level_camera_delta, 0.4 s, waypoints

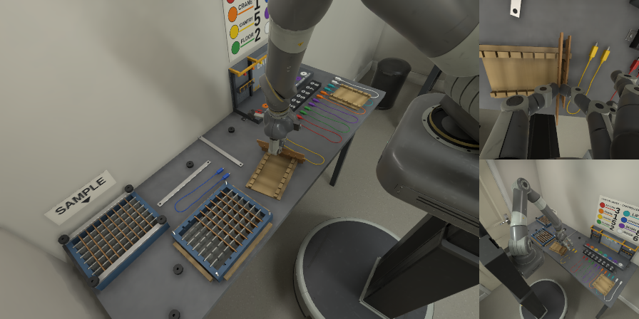R 92 664 606, 7 99 14, 47 -15 87, 0, tips 0 -12 175, 30 95 176, 0 9 177, -30 102 174. Base. Camera 1556, -6 77 64, 100 7 0

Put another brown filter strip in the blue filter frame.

R463484453499504500500t500512495i500499500m500481491r500506496
